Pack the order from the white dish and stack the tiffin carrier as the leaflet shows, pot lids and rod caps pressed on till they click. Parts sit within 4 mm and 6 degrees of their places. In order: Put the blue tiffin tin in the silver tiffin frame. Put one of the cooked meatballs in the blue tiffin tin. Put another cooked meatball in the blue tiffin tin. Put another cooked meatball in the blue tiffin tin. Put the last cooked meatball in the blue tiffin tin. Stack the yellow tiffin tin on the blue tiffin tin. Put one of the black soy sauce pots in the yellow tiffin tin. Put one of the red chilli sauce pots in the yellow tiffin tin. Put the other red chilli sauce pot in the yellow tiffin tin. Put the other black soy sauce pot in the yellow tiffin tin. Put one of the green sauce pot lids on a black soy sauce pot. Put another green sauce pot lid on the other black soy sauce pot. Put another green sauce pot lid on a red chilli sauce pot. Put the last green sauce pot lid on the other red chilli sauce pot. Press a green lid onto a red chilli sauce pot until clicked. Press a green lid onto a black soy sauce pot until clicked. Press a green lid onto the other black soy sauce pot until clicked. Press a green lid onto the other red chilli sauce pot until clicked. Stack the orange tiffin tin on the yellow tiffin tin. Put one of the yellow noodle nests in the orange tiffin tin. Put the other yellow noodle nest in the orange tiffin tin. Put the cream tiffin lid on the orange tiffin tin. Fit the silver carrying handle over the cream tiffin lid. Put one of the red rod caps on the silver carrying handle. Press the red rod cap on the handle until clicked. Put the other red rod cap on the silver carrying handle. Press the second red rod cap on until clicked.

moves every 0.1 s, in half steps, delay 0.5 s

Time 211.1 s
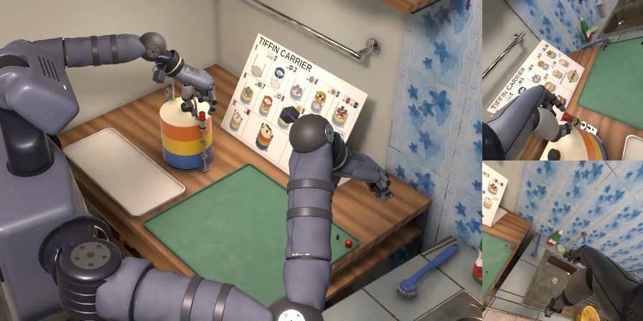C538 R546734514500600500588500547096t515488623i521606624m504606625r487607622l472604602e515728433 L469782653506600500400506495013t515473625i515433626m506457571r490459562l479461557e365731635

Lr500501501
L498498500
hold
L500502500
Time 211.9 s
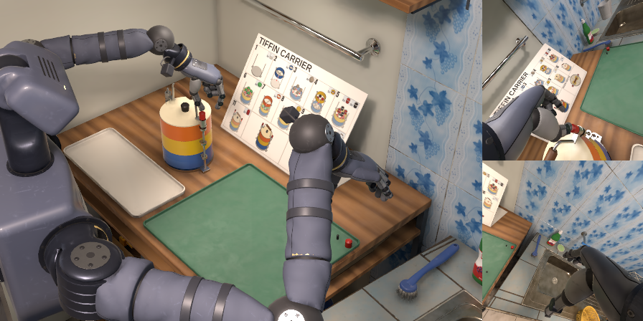C538 R546734513500600500588500547096t515488623i521606624m504606625r487607622l472604602e515728433 L474777653506600500400506495013t515473625i515433625m507456574r490460566l479461560e370731636

L500518502
L500522502t500501500
L500526502
L502502502
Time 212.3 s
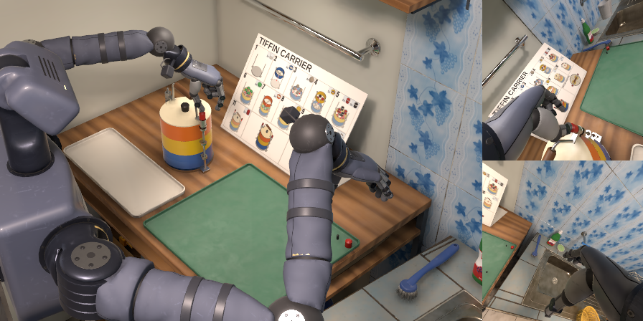C538 R546734513500600500588500547096t515488623i521606624m504606625r487607622l472604602e515728433 L474778653506600500400506495013t515473624i515433625m507456574r490460566l479461560e370732636

hold
hold
L498502500
hold
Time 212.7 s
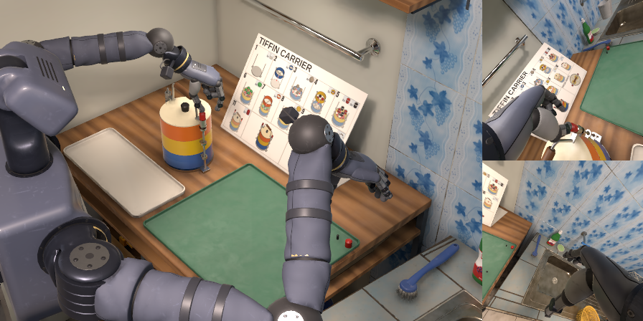C538 R546734513500600500588500547096t515488623i521606624m504606625r487607622l472604602e515728433 L474779653506600500400506495012t515472624i515433625m507456574r490460566l479461560e370732636

hold
L500494500
L500488500
L500488500
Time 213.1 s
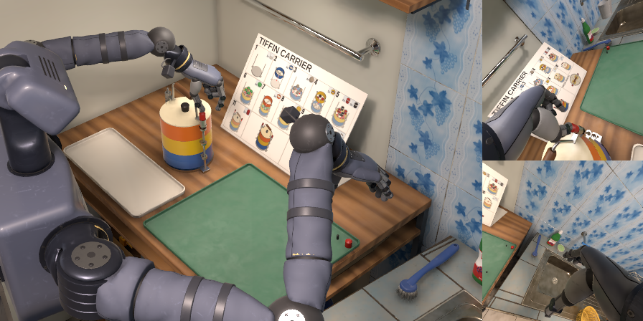C538 R546734514500600500588500547096t515488623i521606624m504606625r487607622l472604602e515728433 L474779653505600500400505495013t515473624i515433625m507456574r490460566l479461560e370732636

hold
hold
hold
L519488483500496500500
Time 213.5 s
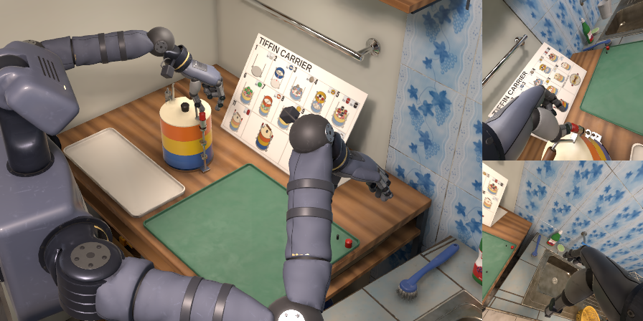C538 R546734514500600500588500547096t515488623i521606624m504606625r487607622l472604602e515728433 L474778653506600500400506495013t515473624i515433625m507456574r490460566l479461560e370732636

L540482466498492500500t501496499i501504499r500500499l500500499
L562498447498490500500t500499500i500502500r499500500l500500499
L575524434496490498500t500496499i500503499r500500499
L581540430496488498500t500493498i501507498m500500497r500499498l500500498
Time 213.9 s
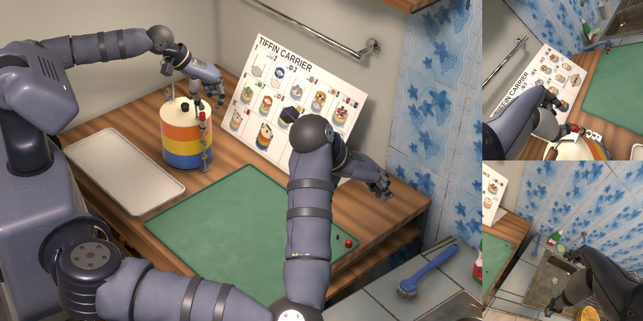C538 R546734513500600500588500547096t515488623i521606624m504606625r487607622l472604602e515728433 L474777653506600500400506495013t515473624i515433625m507456574r490460566l479461560e370732636

L581542432496486498500t500502501i500498501m500500501r500500501l500500501e574522497
L581540432496486498500t500499500i500500501m500500501r500500501l500500501e578520492
L579540430496488498500t501495499i501505499m500500498r500500498l500500498e580522488
L579542430496488498500t500502500i500499500m499500500r500500501l501500500
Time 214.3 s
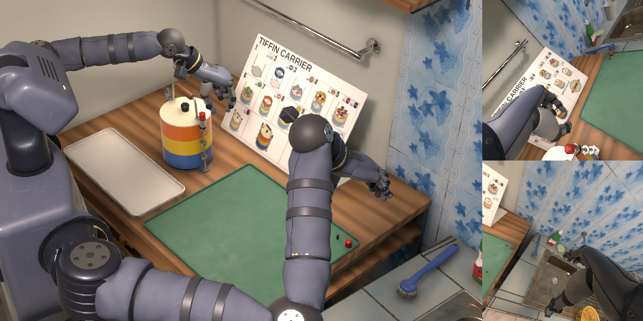C538 R546734513500600500588500547096t515488623i521606624m504606625r487607622l472604602e515728433 L484776645506600499401506489010t515471624i515435625m507456574r490460566l479461559e376732637

L581542432496486498500i499496501r500500501l500500501
L581542432496486498500m500500502l500500502
L579542430498488498500
L579542430498488498500t500501501
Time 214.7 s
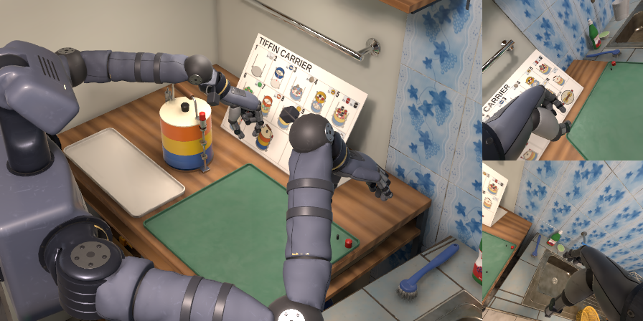C538 R546734514500600500588500547096t515488623i521606624m504606625r487607622l472604602e515728433 L501785630507600496402506480007t515469624i516437625m507456574r490460566l479461559e392737636

L579542432496486498500e584526448
L579542432496486496500e583526440
L581540432498488496500e581524432
L579542432496488498500e581522424
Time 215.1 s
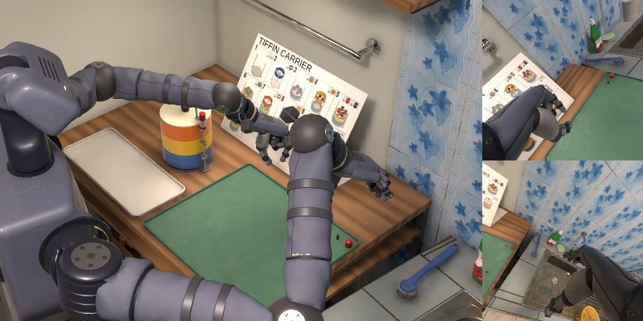C538 R546734514500600500588500547096t515488623i521606624m504606625r487607622l472604602e515728433 L518794615508599493405506470010t515471624i515435625m506456574r490460566l478461560e410744630

L579542432496486498500
L577542434498486498500
L571540437498488498500
L558538449498490498500
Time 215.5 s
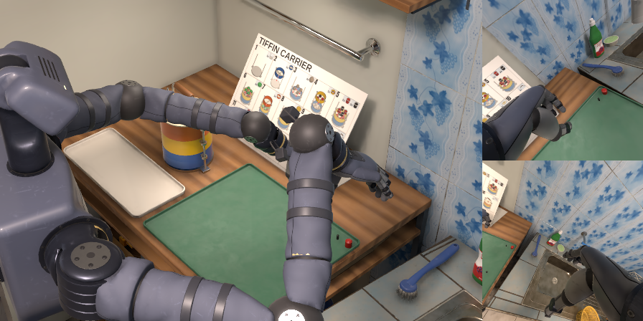C538 R546734514500600500588500547096t515488623i521606624m504606625r487607622l472604602e515728433 L535803600510599491408506461011t515472625i515435626m506456574r490460566l478461560e428750619

L542534464498492498500e542498418
L523520483e524492453
hold
L500500504
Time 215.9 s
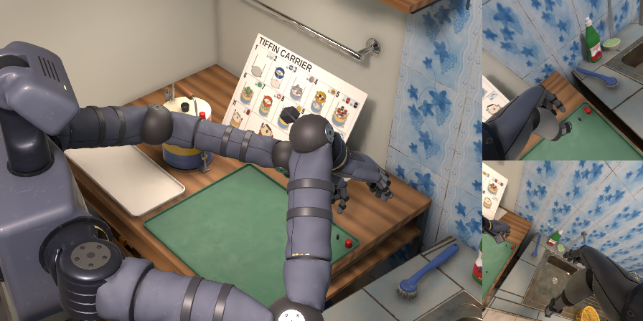C538 R546734514500600500588500547096t515488623i521606624m504606625r487607622l472604602e515728433 L552812585511599489412505452011t515472625i515435626m506456574r490460566l478461560e445754601

hold
L500504502
L500518500500500498500
L500534500
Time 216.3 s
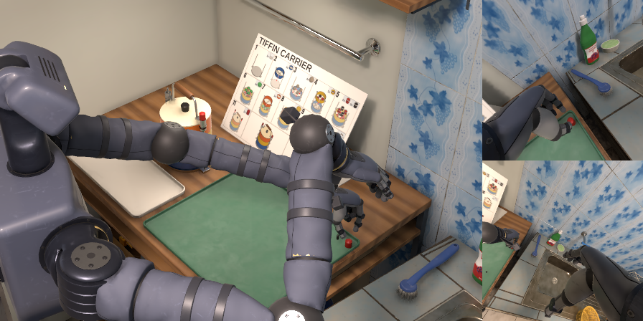C538 R546734513500600500588500547096t515488623i521606624m504606625r487607622l472604602e515728433 L560818578513599488414505449011t515472625i515435626m506456574r490460566l478461560e454754584

L500538500
L500530498
L498518500
L500506500500500498500
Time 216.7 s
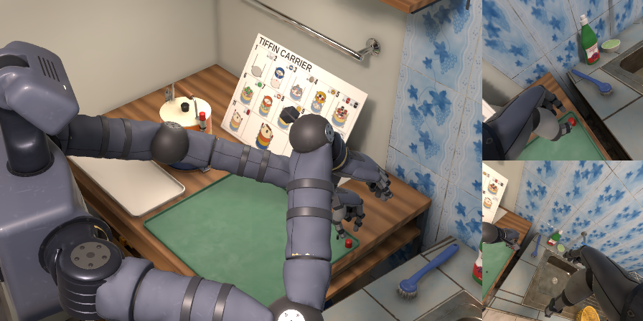C538 R546734514500600500588500547096t515488623i521606624m504606625r487607622l472604602e515728433 L560819579513598488414505449011t515472625i515435626m506456574r490460566l478461560e454754583

hold
hold
Lt500495500i500505500
Lt500494500
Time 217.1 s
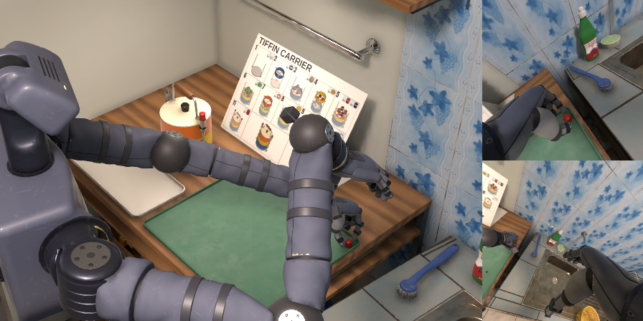C538 R546734513500600500588500547096t515488623i521606624m504606625r487607622l472604602e515728433 L560826579514598488414506449011t515472625i515435626m506456574r490460566l478461560e455757579

Lt500494500i501506500
Lt500499500i500503500
Lt501495498i501506498m500500499r500500499l501500499
Lt501490496i502511496m500500497r500500497l501500497
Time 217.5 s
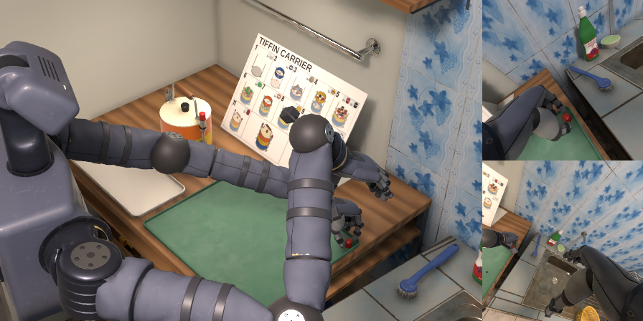C538 R546734514500600500588500547096t515488623i521606624m504606625r487607622l472604602e515728433 L560826579514598488414506449011t515472625i515435626m506456574r490460566l478461560e455757578

L500494500t501486495i502513495
L500468500i502512496m500500497r500500497l501500497
L500436500m500500497r500500497
L500410500m500500497r500500497l500500498
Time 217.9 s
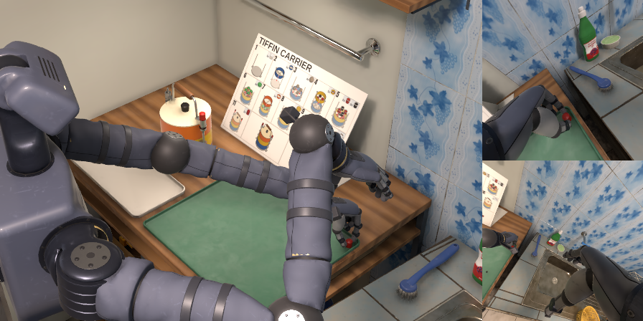C538 R546734513500600500588500547096t515488623i521606624m504606625r487607622l472604602e515728433 L560826579514598488414506449005t515468625i515439626m506456574r490460566l478461560e455757578

L498398500m500500497r500500497l500500498e496454548
L498392500
L500392500t502487496m500500497r500499497l500499498
L500392500
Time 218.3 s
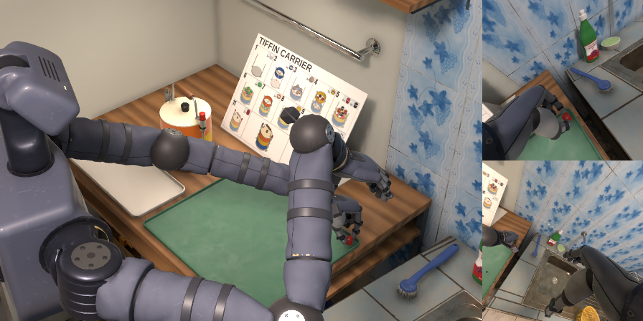C538 R546734513500600500588500547096t515488623i521606624m504606625r487607622l472604602e515728433 L560822579514598488415506448003t515467624i516441625m506456571r490460562l479461556e454757581

L500390502m500500497l500499498
L494392506
L485396515500502502500m500499498r500499499l500499499e491446528
L465410530
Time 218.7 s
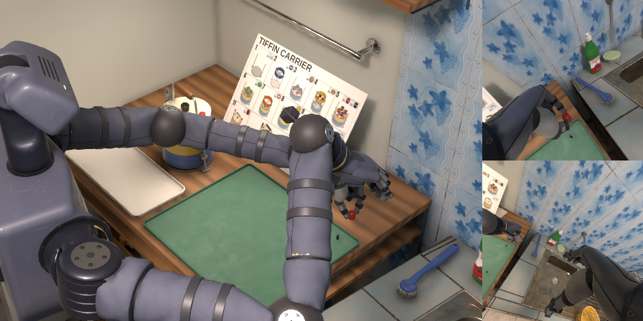C538 R546734514500600500588500547096t515488623i521606624m504606625r487607622l472604602e515728433 L560800579515598488415507448003t515467624i516440625m507456567r490460559l479461554e453748591

L448426546
L433454561r499499499
L423476570
L419492574e421506576
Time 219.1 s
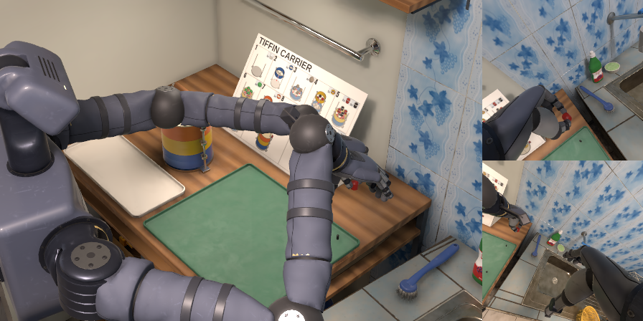C538 R546734513500600500588500547096t515488623i521606624m504606625r487607622l472604602e515728433 L559777580515598488414506449003t515467624i516440625m507456564r490459557l478459552e453738595

L419500574498502500500e419504570
L417504572
L417502572
L419500574
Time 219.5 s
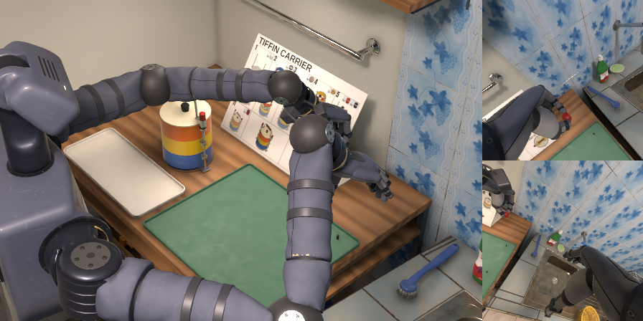C538 R546734513500600500588500547096t515488623i521606624m504606625r487607622l472604602e515728433 L547763590514598488414506449004t515467624i516440625m507455563r490458556l478459551e446732608

L419502574
L419502572500502502500e410498536
L419500572e411492530
L419498572
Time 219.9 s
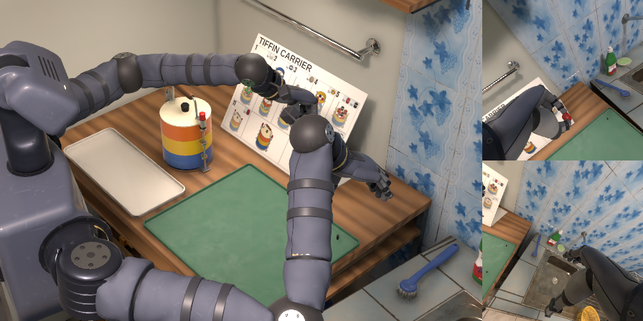C538 R546734514500600500588500547096t515488623i521606624m504606625r487607622l472604602e515728433 L530763606515598488414506450004t515467624i516440625m507455563r490458556l478459551e428733623

L419500572
L419500572
L419500572
L419500572
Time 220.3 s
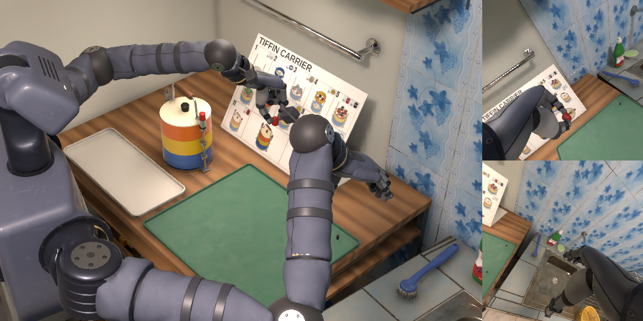C538 R546734514500600500588500547096t515488623i521606624m504606625r487607622l472604602e515728433 L513763622514598488413506450004t515467624i516440625m507455563r490458556l478459551e410734632

L419500572
L419500574
L419500574500502502500
L419500572
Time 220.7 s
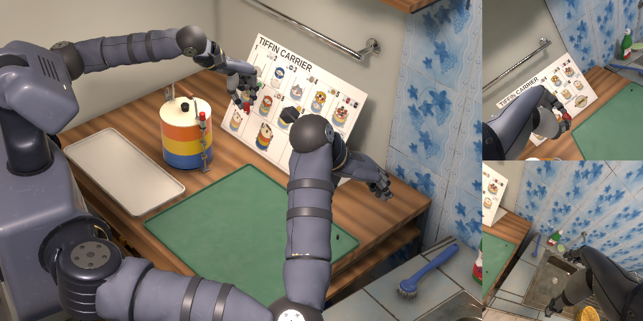C538 R546734514500600500588500547096t515488623i521606624m504606625r487607622l472604602e515728433 L496763637514598488413506450004t515467624i516440625m507455563r490458556l478459551e391733636

L419500572
L419500572
L419500572
L419508572
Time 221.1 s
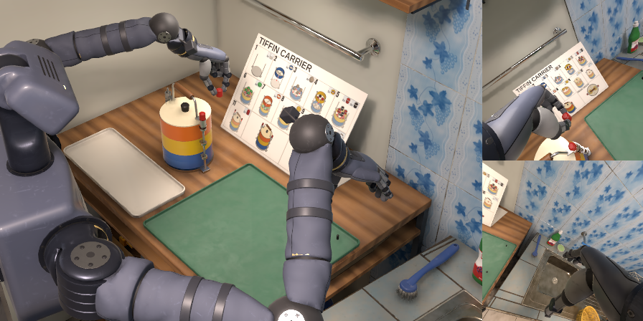C538 R546734514500600500588500547096t515488623i521606624m504606625r487607622l472604602e515728433 L478763653514598488413506451004t515467624i516440625m507455563r490458556l478459551e374731637

L423518570
L435538559
L448556544
L469562525
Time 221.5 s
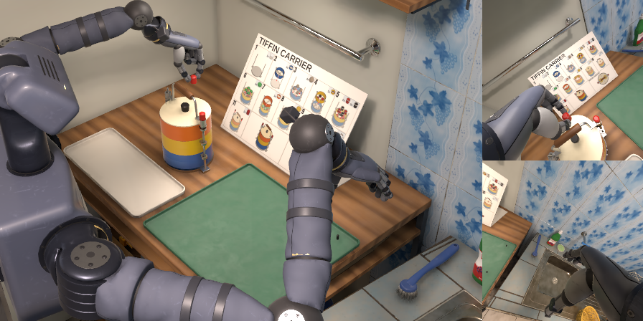C538 R546734514500600500588500547096t515488623i521606624m504606625r487607622l472604602e515728433 L461763669513598488413505451004t515467624i516440625m507455563r490458556l478459551e361729634

L485554513
L496532504
hold
hold
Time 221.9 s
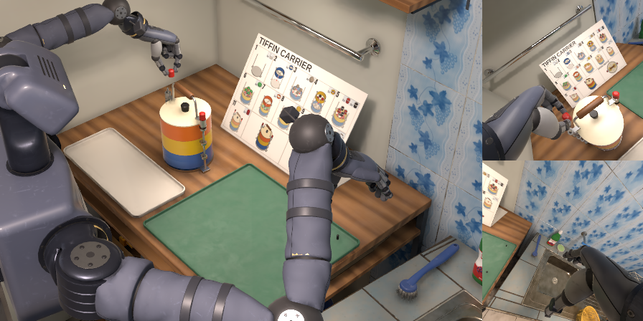C538 R546734514500600500588500547096t515488623i521606624m504606625r487607622l472604602e515728433 L446769682513598487413505451004t515467624i516440625m507455563r490458556l478459551e354727632

Lt503487497r500499500
L500500500500502500500
L502502502
L504504502500502500500
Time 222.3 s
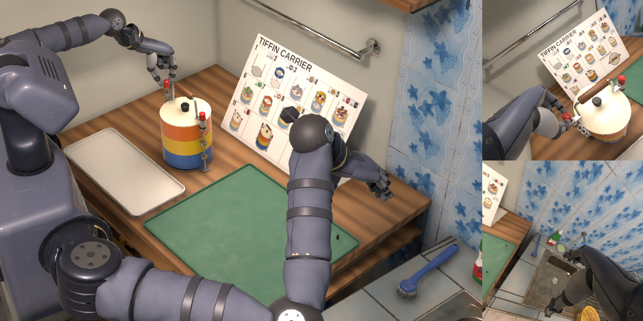C538 R546734514500600500588500547096t515488623i521606624m504606625r487607622l472604602e515728433 L443778685513598487413505451004t515467624i516440625m507455563r490458556l478459551e353728632

L504510502500502500500
L502514500
L500516500
L500514500
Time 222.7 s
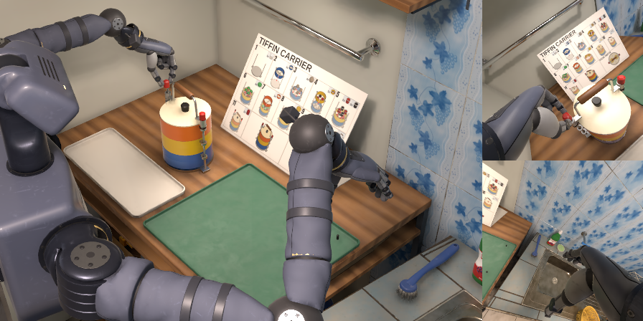C538 R546734514500600500588500547096t515488623i521606624m504606625r487607622l472604602e515728433 L443778685513598487412505452004t517467625i516440625m507455563r490457556l478459551e353728632

L500510498
L500504498t500487496
hold
hold
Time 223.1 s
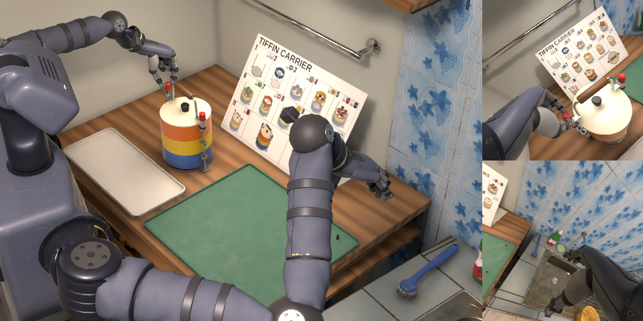C538 R546734514500600500588500547096t515488623i521606624m504606625r487607622l472604602e515728433 L444780686513598487412505453004t517467625i516440625m507455563r490457556l478459551e354728632

Lt501494498i501506498
Lt501500500i500501500
Lt501502500i500499500
Lt501503500i500498500
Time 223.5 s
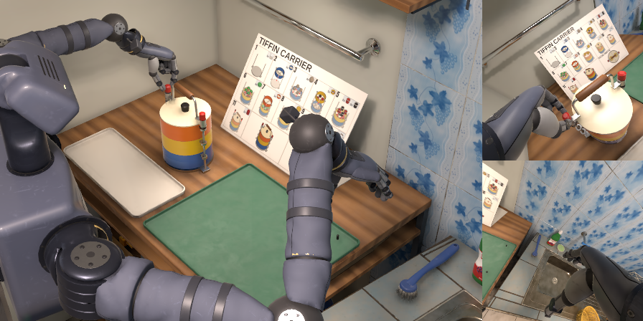C538 R546734514500600500588500547096t515488623i521606624m504606625r487607622l472604602e515728433 L443782686513598487412505453004t516467625i516440625m507455563r490457556l478459551e354729632

Lt500503500i500497500
Lt500505500i500495500m500500502r500501502l500501501
Lt499503500i499496500m500499504r500500504l500501504
Lm500500505r500501504l500501503
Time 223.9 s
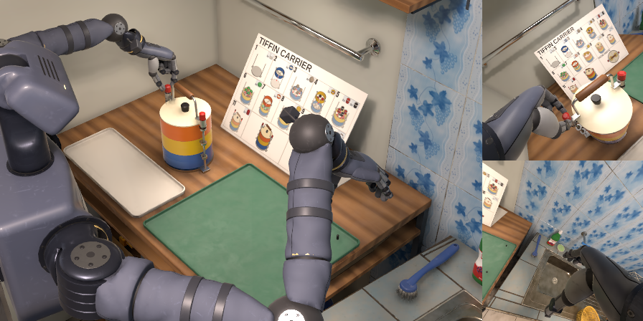C538 R546734514500600500588500547096t515488623i521606624m504606625r487607622l472604602e515728433 L443782686513598487412505453006t516468625i516439626m507455563r490457556l478459551e354729632

Lm500502507l501501505
Lr500503504l501501504
L500490500m500501504r500502504l501501504
L502474502r500501504
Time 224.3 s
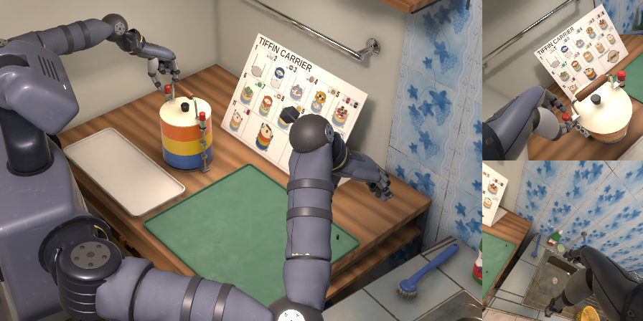C538 R546734514500600500588500547096t515488623i521606624m504606625r487607622l472604602e515728433 L443782685513598487412505453012t516472625i516435626m507455564r490458557l478459552e354729632

L512470505m499500502
L527482511
L529496513e529504511
L516500509e518502505
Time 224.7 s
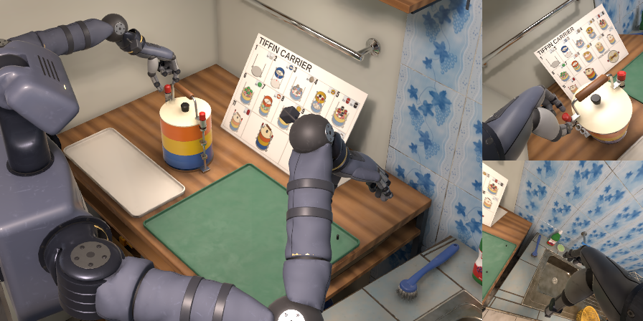C538 R546734514500600500588500547096t515488623i521606624m504606625r487607622l472604602e515728433 L443782685513598487412505453013t516473625i515433626m507457572r490460563l479461558e354729632

Le504500502
hold
hold
hold
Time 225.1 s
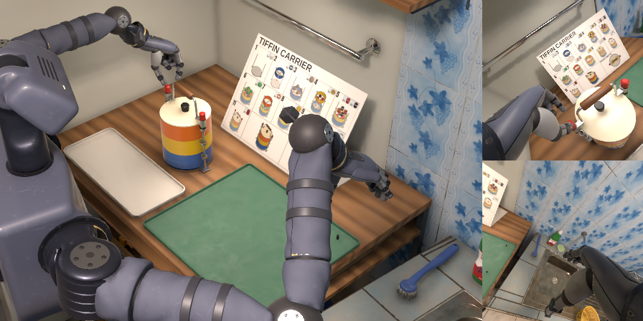C538 R546734513500600500588500547096t515488623i521606624m504606625r487607622l472604602e515728433 L447777687513598487412505453013t516473625i515433626m506457574r490460565l479461559e357730633

L502504500
L500508500
L498510498
L498510498
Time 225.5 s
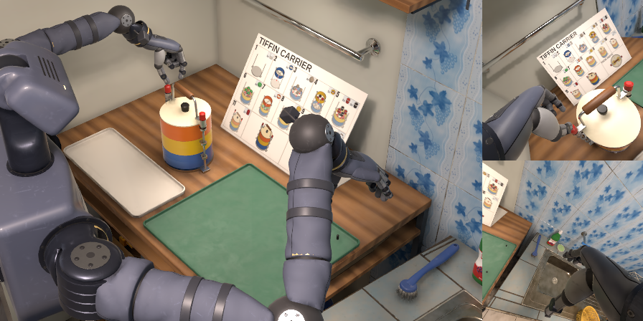C538 R546734514500600500588500547096t515488623i521606624m504606625r487607622l472604602e515728433 L448777688513598487412505453013t516473625i515433626m506457574r490460566l479461559e359730634

L500514500
L500518500t499501500
L502522500
L500526500t499502500
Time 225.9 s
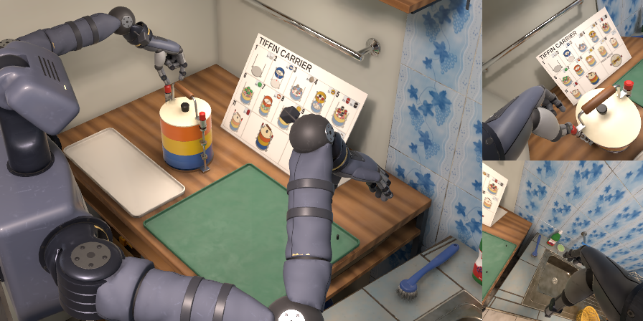C538 R546734514500600500588500547096t515488623i521606624m504606625r487607622l472604602e515728433 L448778688513598487412505453013t516473625i515433626m506457574r490460566l479461559e359730634

L500504504500500500500
L502502504t499503501
Lt499504501
L500504498
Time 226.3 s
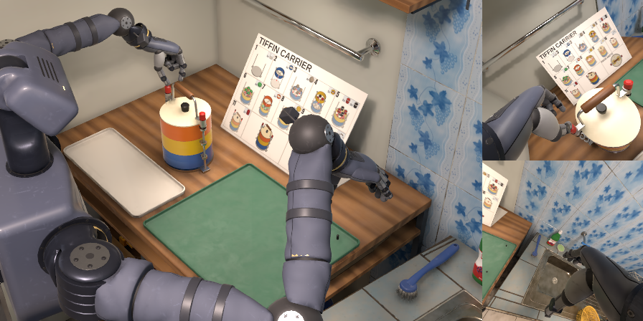C538 R546734513500600500588500547096t515488623i521606624m504606625r487607622l472604602e515728433 L448779688513598488412506453011t515472624i515433626m506457574r490460566l479461559e359730634

hold
Lt500501500
hold
L498498500
